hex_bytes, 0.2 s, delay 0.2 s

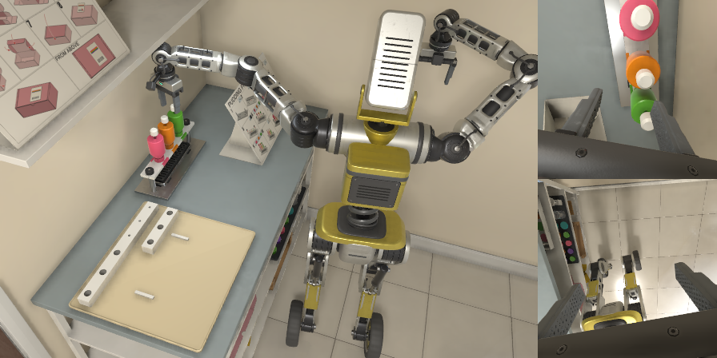R 570 834 1364, 0 100 0, 99 0 -17, 110. L -334 953 1345, 0 100 1, -79 -1 61, 60. Base. Camera 1250, 1 70 72, 100 -2 0

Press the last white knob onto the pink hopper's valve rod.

8008008008008008000009A2677805800800800755800800800
